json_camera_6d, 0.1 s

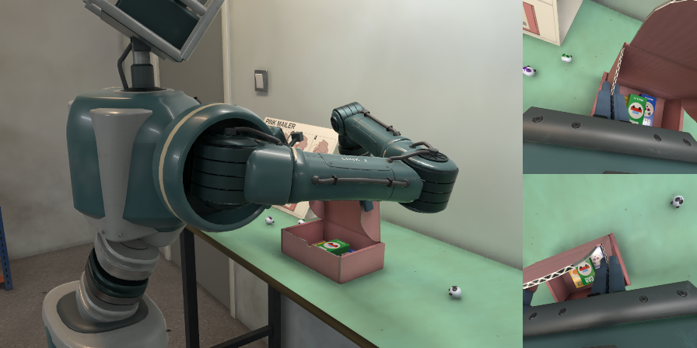R 239 70 1076, 26 89 37, 45 23 -86, 2. L 126 54 1223, 52 62 59, 65 17 -74, 2. Base. Camera 504, -1 -97 -25
{"right": {"position": [0.239, 0.070, 1.076], "rotation": [0.855, -0.390, 0.342, 0.450, 0.229, -0.863], "gripper": 0.002}, "left": {"position": [0.126, 0.054, 1.223], "rotation": [0.556, -0.770, 0.314, 0.651, 0.168, -0.740], "gripper": 0.002}, "base": [0.000, 0.000, 0.000]}

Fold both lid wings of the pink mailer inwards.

{"right": {"position": [0.225, 0.082, 1.068], "rotation": [0.801, -0.528, 0.283, 0.460, 0.238, -0.855], "gripper": 0.003}, "left": {"position": [0.114, 0.068, 1.222], "rotation": [0.473, -0.853, 0.221, 0.642, 0.163, -0.749], "gripper": 0.003}, "base": [0.000, 0.000, 0.000]}
